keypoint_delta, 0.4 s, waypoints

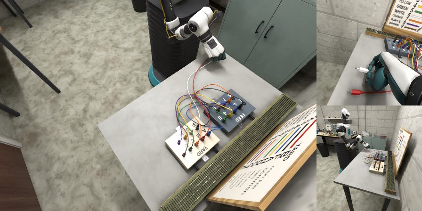R 292 653 634, 38 91 15, 46 -4 -89, 0, tips 17 37 106, 20 53 108, 7 45 63, -11 43 56, -22 42 51. Base. Camera 694, -4 88 47, 100 5 0

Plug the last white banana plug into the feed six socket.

R531459478444517418451510424t502507497i501494496m500500500r500500500l500500500 B500500500
